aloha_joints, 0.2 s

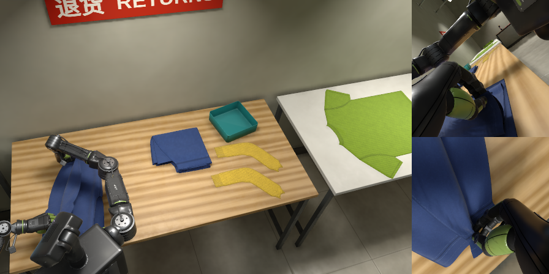R joints 87 30 -79 54 64 -90 -48, 623 -346 61, -4 -75 -66, 41 59 -70, 0, tips 18 45 122, 22 60 126, 4 56 125, -12 53 122, -28 55 109. L joints 55 29 -60 103 126 -66 -65, 320 -51 76, -30 -53 -79, 41 68 -61, 0, tips 15 -45 122, 20 -59 125, 5 -59 125, -13 -53 122, -28 -54 109. Torso joints 296. Base. Camera -587 133 1673, 39 -51 -77, -74 -67 8
[0.958, 0.505, -1.047, 1.791, 2.198, -1.148, -1.131, 0.00, 0.015, -0.045, 0.122, 0.020, -0.059, 0.125, 0.005, -0.059, 0.125, -0.013, -0.053, 0.122, -0.028, -0.054, 0.109, 1.512, 0.528, -1.375, 0.945, 1.117, -1.567, -0.843, 0.00, 0.018, 0.045, 0.122, 0.022, 0.060, 0.126, 0.004, 0.056, 0.125, -0.012, 0.053, 0.122, -0.028, 0.055, 0.109, 0.296, 0.000, 0.000, 0.000]

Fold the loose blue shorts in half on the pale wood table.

[0.918, 0.511, -1.024, 1.753, 2.237, -1.183, -1.194, 0.00, 0.019, -0.068, 0.110, 0.020, -0.042, 0.118, 0.004, -0.050, 0.121, -0.013, -0.053, 0.122, -0.027, -0.054, 0.109, 1.512, 0.484, -1.402, 0.903, 1.090, -1.580, -0.852, 0.00, 0.019, 0.069, 0.109, 0.020, 0.042, 0.118, 0.005, 0.048, 0.121, -0.012, 0.052, 0.122, -0.028, 0.054, 0.109, 0.296, 0.000, 0.000, 0.000]
